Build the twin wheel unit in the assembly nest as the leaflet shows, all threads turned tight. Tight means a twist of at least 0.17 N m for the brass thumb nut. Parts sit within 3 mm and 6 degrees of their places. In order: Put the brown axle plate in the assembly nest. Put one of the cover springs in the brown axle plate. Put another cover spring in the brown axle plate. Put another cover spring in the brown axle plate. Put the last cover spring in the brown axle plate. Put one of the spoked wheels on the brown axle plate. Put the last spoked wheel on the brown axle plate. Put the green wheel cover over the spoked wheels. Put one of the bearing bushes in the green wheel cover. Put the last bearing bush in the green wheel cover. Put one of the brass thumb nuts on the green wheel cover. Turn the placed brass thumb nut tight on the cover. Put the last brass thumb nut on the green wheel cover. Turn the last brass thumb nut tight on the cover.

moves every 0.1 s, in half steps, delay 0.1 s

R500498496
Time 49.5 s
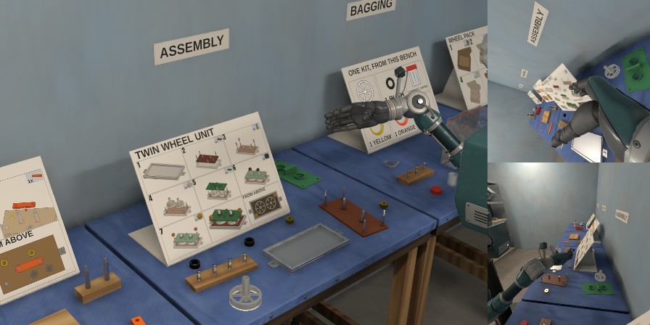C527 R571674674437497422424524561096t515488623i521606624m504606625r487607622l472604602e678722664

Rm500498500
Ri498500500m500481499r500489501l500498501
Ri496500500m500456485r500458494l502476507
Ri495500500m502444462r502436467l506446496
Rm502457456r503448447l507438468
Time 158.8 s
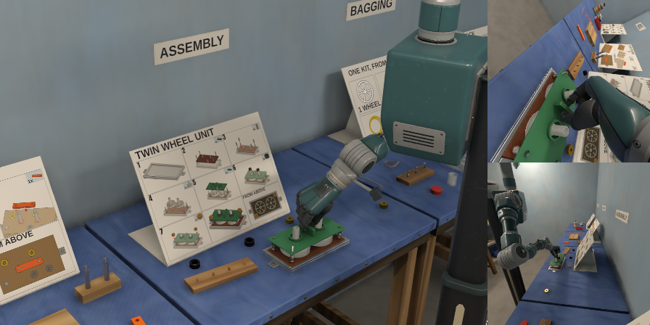C527 R540725615477594526421497439003t516534624i516559625m507545563r490543556l478541551e633664669

Rm500500502r500499502
Rm500499507r500498506l501498505
R500496496m500499505r500499504l500499503
R500490496m500498505l501497504
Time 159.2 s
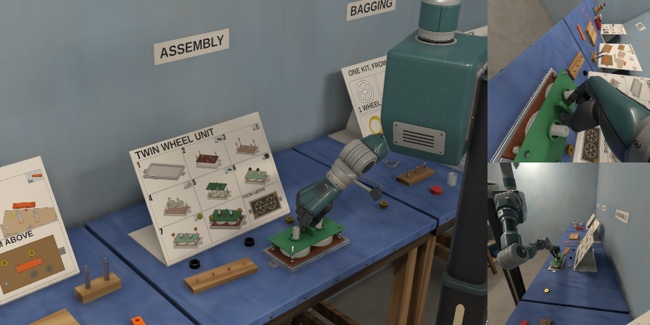C527 R540725615477594526421497439007t515531624i515563626m507544566r490542559l478541553e633664669

R496482496t500497500i500503500m500499504r500500502l501498503
R488472495t500491500i500509500l501499503
R469468489500498500500t500490500i500510500r500500502
R436472479502494500500m500501502r500500502
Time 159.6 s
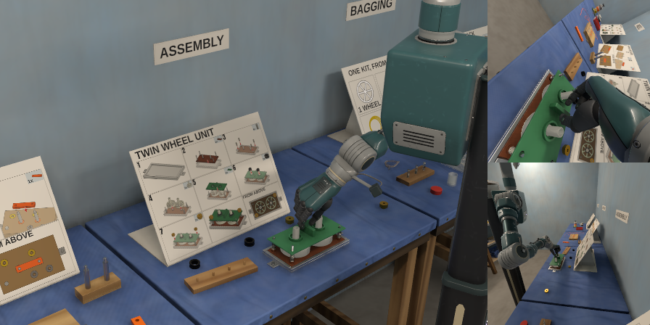C527 R539722615477594526421497439011t515528625i515566626m507542572r490541563l479538558e632663669

R404480470502492500500i499509501r500500502l500500501
R388492467502490498500i500503500
R384500465500490500500i500501500r500499501l500500501
R383506464500490500500r500499501
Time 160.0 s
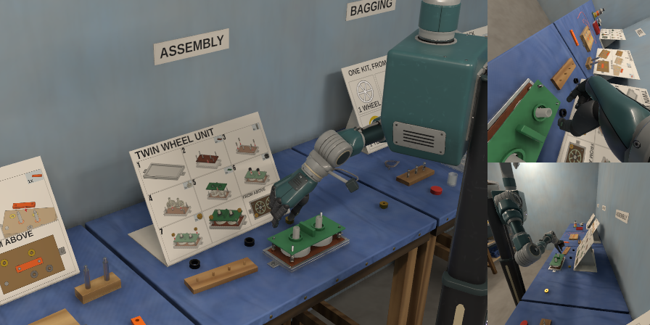C527 R521718609476594525424498434023t515521624i515574626m507543574r490541565l479538559e613670666

R384508465502492500500
R384510465502492502500
R388514465500490502500
R392520467500490502500
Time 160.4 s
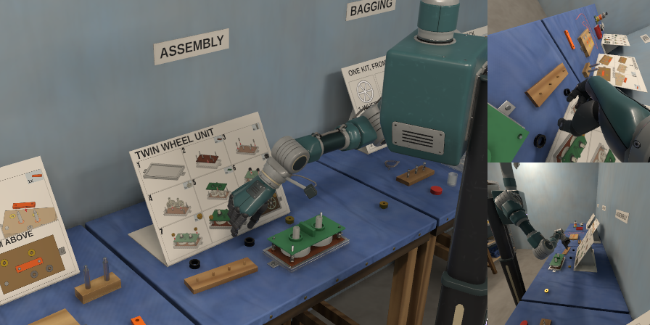C527 R496720602474593524429499430023t515520624i515574626m507543574r490540566l479539560e589673658

R400526470502492502500
R418532475502492502500
R439534481500494502500
R467536489500496502500
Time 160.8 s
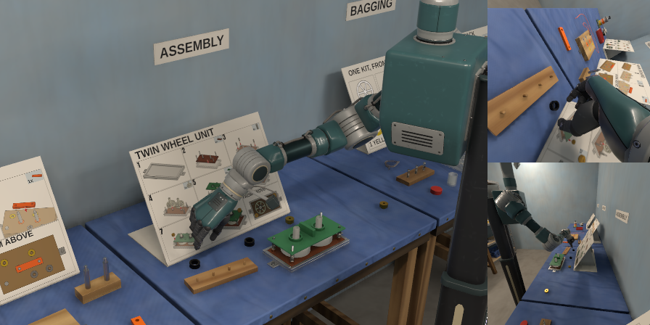C527 R474725595473593523434499425023t515520624i515574626m507543574r490540566l479539560e571671647

R486530495
R498518498
R500506498500500500500
hold
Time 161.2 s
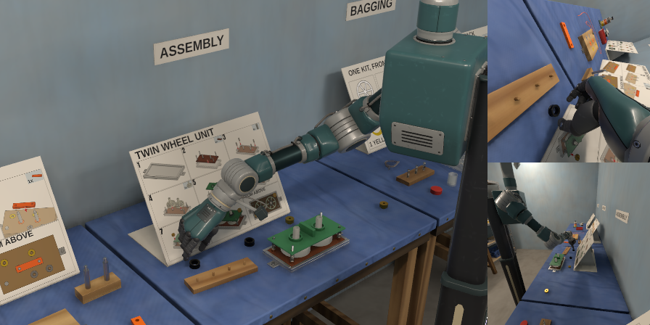C527 R469731594472593523435499424023t515520624i515574626m507543574r490540566l479539560e567671643

hold
R502514500
R502528500
R502530498
